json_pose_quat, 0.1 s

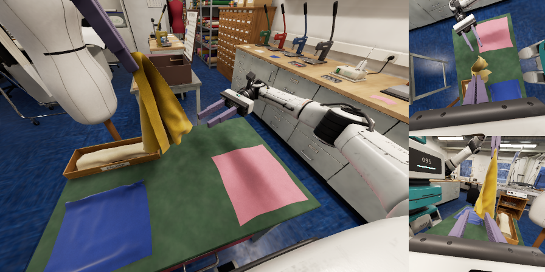R 512 -142 1019, -31 94 -15, 95 32 0, 46. L 497 31 1212, 15 -30 -94, -99 0 -15, 2. Base. Head -17 43. Camera 149 -24 1298, 70 -22 -68, -30 -95 0
{"right": {"position": [0.512, -0.142, 1.019], "rotation": [0.528, -0.442, -0.616, -0.382], "gripper": 0.046}, "left": {"position": [0.497, 0.031, 1.212], "rotation": [0.053, 0.687, -0.706, 0.161], "gripper": 0.002}, "base": [0.000, 0.000, 0.000], "head": [-0.301, 0.752]}

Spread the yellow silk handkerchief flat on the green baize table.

{"right": {"position": [0.515, -0.138, 1.016], "rotation": [0.549, -0.426, -0.604, -0.389]}, "left": {"rotation": [0.053, 0.687, -0.707, 0.161], "gripper": 0.000}}
